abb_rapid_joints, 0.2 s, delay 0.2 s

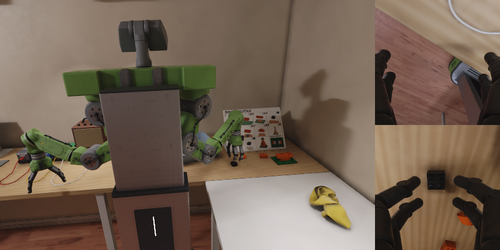R joints 50 -30 69 78 108 162 47, 299 -454 55, 0 0 -100, 98 19 0, 46, tips 19 -31 147, 18 31 146, -18 31 146, -18 -31 146. L joints 79 -25 78 62 63 -152 105, 155 568 63, 0 0 -100, 51 -86 0, 126, tips 18 74 147, 18 -74 147, -18 -74 147, -18 74 147. Torso joints 663. Base. Camera -812 -100 673, 94 -6 -33, -8 -100 -4
T_ROB_R: MoveAbsJ [49.8,-29.9,69.1,78.5,107.7,161.9,47.1], vmax, fine, tool0;
T_ROB_R: g_MoveTo 45.8;
T_ROB_R: Set_thumb [18.5,-31.1,146.6];
T_ROB_R: Set_index [18.4,30.7,146.2];
T_ROB_R: Set_middle [-18.4,30.8,146.0];
T_ROB_R: Set_ring [-18.4,-31.1,146.4];
T_ROB_L: MoveAbsJ [78.5,-25.1,77.7,61.5,63.0,-151.6,105.2], vmax, fine, tool0;
T_ROB_L: g_MoveTo 126.1;
T_ROB_L: Set_thumb [18.4,74.0,146.6];
T_ROB_L: Set_index [18.4,-74.1,146.5];
T_ROB_L: Set_middle [-18.4,-74.1,146.5];
T_ROB_L: Set_ring [-18.4,74.1,146.5];
Set_torso [663.0];
Set_base [0.0,0.0,0.0];

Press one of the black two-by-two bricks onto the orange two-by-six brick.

T_ROB_R: MoveAbsJ [51.2,-23.1,57.0,81.8,113.2,155.8,51.2], vmax, fine, tool0;
T_ROB_R: g_MoveTo 44.9;
T_ROB_R: Set_thumb [18.5,-29.6,146.6];
T_ROB_R: Set_index [18.4,30.5,146.2];
T_ROB_R: Set_middle [-18.4,29.8,146.0];
T_ROB_R: Set_ring [-18.4,-30.2,146.3];
T_ROB_L: MoveAbsJ [78.6,-25.0,77.7,61.5,63.0,-151.6,105.2], vmax, fine, tool0;
Set_base [-0.1,0.0,0.0];
